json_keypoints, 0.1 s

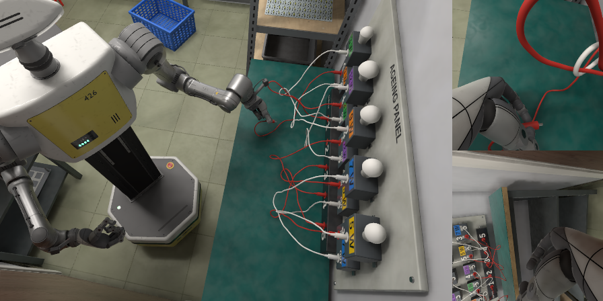R 264 -159 868, 14 94 32, 70 13 -70, 10, tips 17 32 122, 18 70 123, 7 47 80, -11 43 71. L 354 548 873, 82 1 -57, 49 -51 70, 1, tips 18 -38 122, 19 -61 124, 7 -49 67, -11 -47 60. Base. Camera 693 -6 1868, -34 29 -90, 69 72 -2
{"right": {"points": [247.7, -271.7, 829.8, 253.8, -161.0, 878.3, 275.2, -157.1, 857.1], "thumb": [16.6, 31.8, 122.2], "index": [18.0, 69.9, 123.2], "middle": [6.8, 46.9, 79.9], "ring": [-10.6, 43.4, 71.2]}, "left": {"points": [255.1, 547.2, 941.9, 358.7, 542.7, 880.6, 348.5, 553.5, 866.0], "thumb": [17.6, -37.7, 121.8], "index": [19.4, -60.8, 123.8], "middle": [7.4, -48.6, 67.5], "ring": [-11.0, -46.9, 60.0]}, "base": [0.0, 0.0, 0.000]}

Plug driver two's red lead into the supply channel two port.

{"right": {"points": [247.8, -271.4, 829.9, 253.9, -160.7, 878.3, 275.2, -156.8, 857.2], "thumb": [16.8, 32.0, 122.2], "index": [17.9, 69.6, 123.1], "middle": [6.6, 46.9, 79.6], "ring": [-10.6, 43.9, 71.2]}, "left": {"points": [298.1, 564.5, 932.9, 404.7, 553.9, 878.0, 395.9, 563.4, 862.7], "thumb": [17.6, -43.0, 119.8], "index": [20.1, -55.4, 121.3], "middle": [7.4, -48.1, 67.9], "ring": [-11.0, -46.9, 59.5]}, "base": [0.2, 0.2, 0.000]}
